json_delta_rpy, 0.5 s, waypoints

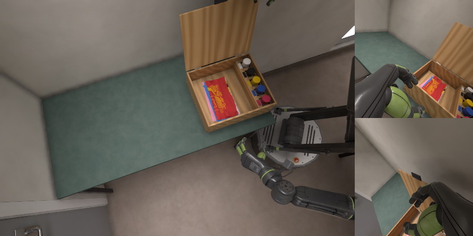R 586 -97 495, 17 87 -46, 94 -28 -19, 40, tips 15 19 125, 24 74 125, 7 74 125, -10 40 66, -21 40 59. L 451 420 288, 4 -81 -58, -100 -5 1, 46, tips 15 -17 125, 24 -77 125, 6 -77 125, -10 -40 66, -21 -39 59. Base. Camera 648 696 1194, 13 -30 -95, -95 -32 -3

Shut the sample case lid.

{"right": {"position": {"x": 71.7, "y": -25.7, "z": -5.6}, "rotation": {"roll": 2.1, "pitch": 6.4, "yaw": -13.4}, "thumb": {"thumb_x": 0.1, "thumb_y": -0.3, "thumb_z": -0.2}, "index": {"index_x": 0.0, "index_y": 0.1, "index_z": 0.0}, "middle": {"middle_x": -0.1, "middle_y": -0.8, "middle_z": -0.1}, "ring": {"ring_x": -0.1, "ring_y": -0.1, "ring_z": -0.4}, "little": {"little_x": -0.5, "little_y": 0.0, "little_z": -0.5}}, "left": {"position": {"x": 0.0, "y": 0.0, "z": -0.1}, "grip": 0.47, "thumb": {"thumb_x": -0.1, "thumb_y": -0.3, "thumb_z": 0.0}, "index": {"index_x": 0.0, "index_y": -0.1, "index_z": 0.0}, "middle": {"middle_x": 0.2, "middle_y": 0.7, "middle_z": 0.1}, "ring": {"ring_x": -0.1, "ring_y": 0.1, "ring_z": 0.0}, "little": {"little_x": -0.6, "little_y": -0.8, "little_z": -0.5}}, "base": {"forward": 0.0, "left": 0.3, "turn_left": 0.0}}
